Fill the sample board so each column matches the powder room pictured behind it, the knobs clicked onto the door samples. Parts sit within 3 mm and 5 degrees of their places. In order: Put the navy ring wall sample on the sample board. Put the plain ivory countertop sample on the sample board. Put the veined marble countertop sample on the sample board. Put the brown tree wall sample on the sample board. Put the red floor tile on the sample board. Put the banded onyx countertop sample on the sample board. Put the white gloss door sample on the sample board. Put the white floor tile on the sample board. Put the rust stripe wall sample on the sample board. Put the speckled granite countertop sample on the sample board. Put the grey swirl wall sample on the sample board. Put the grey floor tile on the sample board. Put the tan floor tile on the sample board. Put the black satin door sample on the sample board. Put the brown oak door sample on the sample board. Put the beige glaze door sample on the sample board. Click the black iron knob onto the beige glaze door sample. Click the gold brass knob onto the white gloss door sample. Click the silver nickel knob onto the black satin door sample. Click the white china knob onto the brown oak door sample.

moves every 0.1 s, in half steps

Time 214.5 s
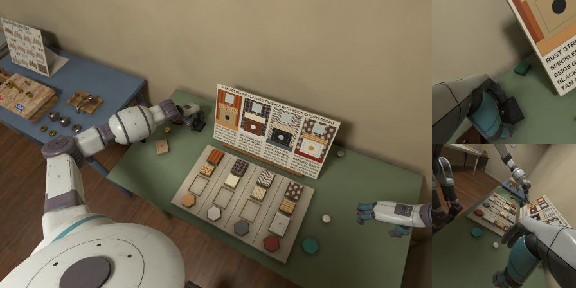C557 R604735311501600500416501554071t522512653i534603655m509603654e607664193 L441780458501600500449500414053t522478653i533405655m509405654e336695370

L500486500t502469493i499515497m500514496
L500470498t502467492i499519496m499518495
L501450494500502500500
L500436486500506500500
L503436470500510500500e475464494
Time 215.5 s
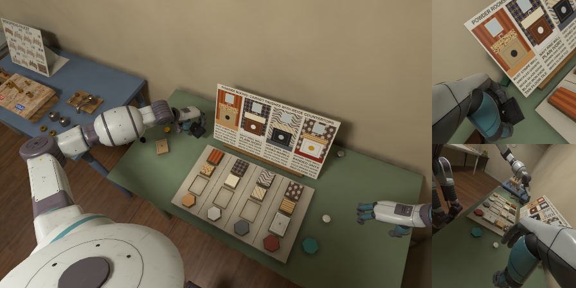C557 R604735311501600500416501554071t522512653i534603655m509603654e607664193 L445762435501600501428501431052t521478653i534406654m509406654e325686365

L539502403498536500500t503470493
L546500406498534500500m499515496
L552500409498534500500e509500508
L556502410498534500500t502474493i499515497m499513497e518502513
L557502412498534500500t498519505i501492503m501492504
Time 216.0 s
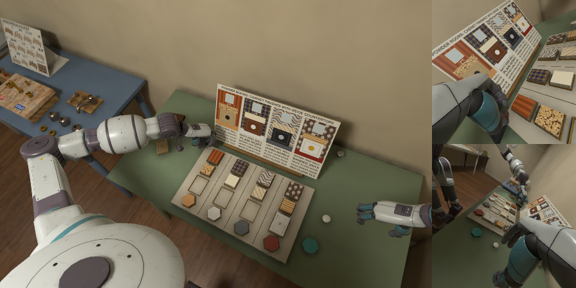C557 R604735311501600500416501554071t522512653i534603655m509603654e607664193 L458762410501600501410501457006t524448646i532423651m508422650e326686366

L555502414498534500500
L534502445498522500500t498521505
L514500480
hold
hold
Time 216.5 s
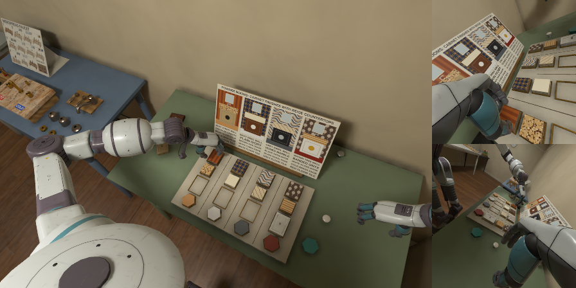C557 R604735311501600500416501554071t522512653i534603655m509603654e607664193 L464762401501600501405501469041t521472653i533412655m509411655e329688367

L497500504500494500500m500501500
L495502507500488500500t500503500i500496500m500497500
L492504513500480500500t500507500i500493500m500494500
L489504518498474500500t500510501i500490500m500490500
L486504522498468500500t500510501i500491500m500490500
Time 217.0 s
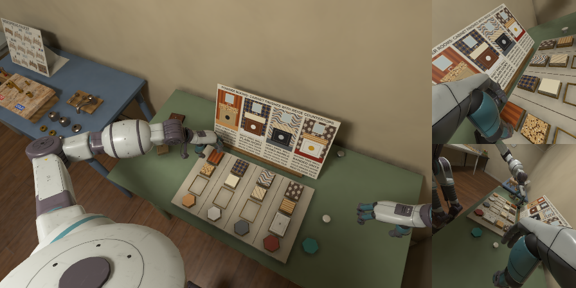C557 R604735311501600500416501554071t522512653i534603655m509603654e607664193 L462763404501600499412501453057t521481654i533403655m509403655e328688366

L486504526500464500500t500506500
L486506526502462500500
L484506524502464500500
L484506524500464500500
L484506524500462502500
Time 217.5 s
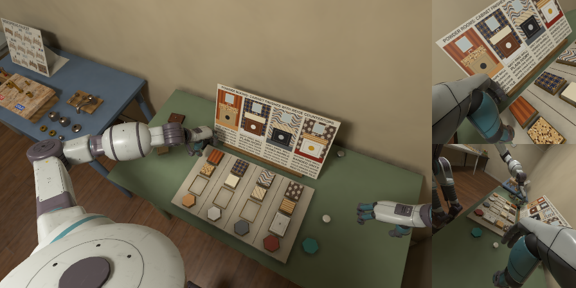C557 R604735311501600500416501554071t522512653i534603655m509603654e607664193 L458765411502600499433500426066t521485653i533399655m509398655e327691365

L486504526502462502500
L486504526502464500500
L484506524502464500500e512508504
L484506524502464502500
L486506526502464502500
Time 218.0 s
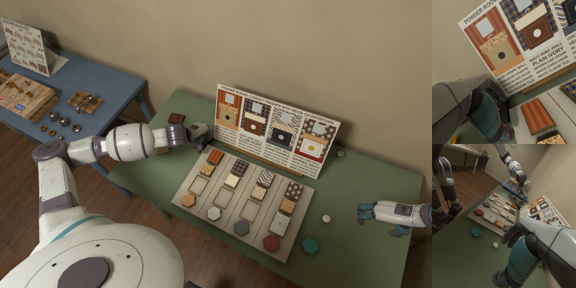C557 R604735311501600500416501554071t522512653i534603655m509603654e607664193 L454766418501600499461500408066t521485653i533399655m509398655e330694366

L486508526500462500500
L486506526500462500500
L484504524500464502500
L484506524502464502500
L484506526502462502500
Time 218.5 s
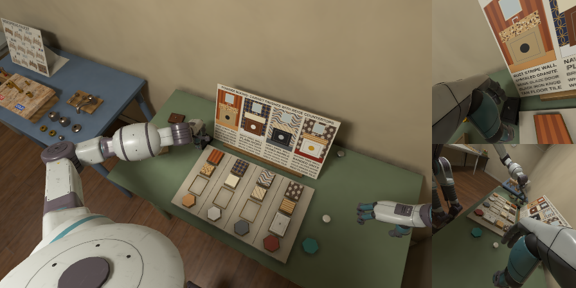C557 R604735311501600500416501554071t522512653i534603655m509603654e607664193 L449768424502600499495500400066t521485653i533399655m509398655e334699367

L486506524500462502500e526514513
L486506524500464502500e528512513
L488506524502464502500e531516511
L490504523502464502500e533518512
L495504519500464502500
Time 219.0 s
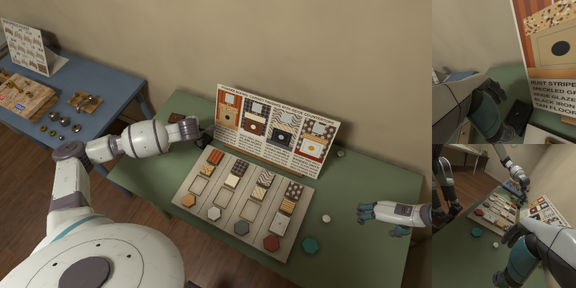C557 R604735311501600500416501554071t522512653i534603655m509603654e607664193 L446769431502600500529499404066t521485653i533399655m509398655e341703370

L501504516500464502500
L508504515500462502500
L514504513500462502500
L521504508500464502500
L528502505500466502500
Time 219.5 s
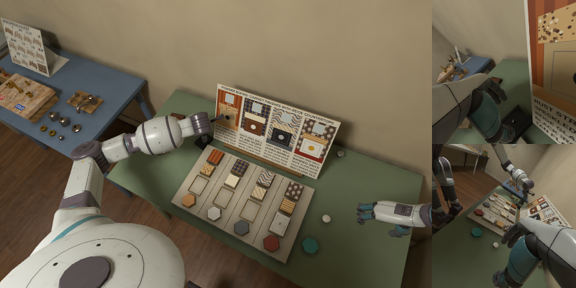C557 R604735311501600500416501554071t522512653i534603655m509603654e607664193 L449770434502600500560499420066t521485653i533399655m509398655e354710373

L526504502500468502500e559518514
L524510502500474502500
L516516503500482502500
L510518502500490500500
L504512501
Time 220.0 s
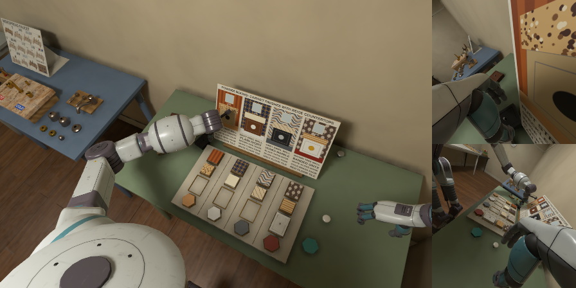C557 R605735311501600500416501554071t522512653i534603655m509603654e607664193 L454773435501600499573498432066t521485653i533399655m509398655e365715375

L500504500502498500500
hold
hold
L502514500
L502528500
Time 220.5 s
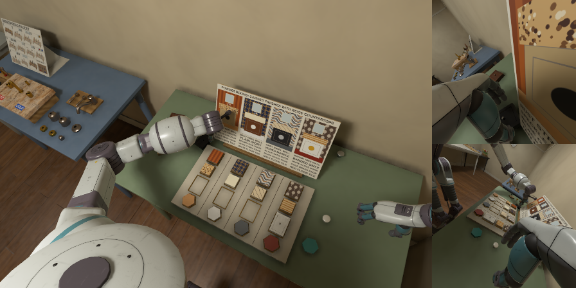C557 R604735311501600500416501554071t522512653i534603655m509603654e607664193 L454775435501600500574499433066t521485653i533399655m509398655e366715375

L500534500
L500528500498500500500
L500516500
L502506500500500500500
hold
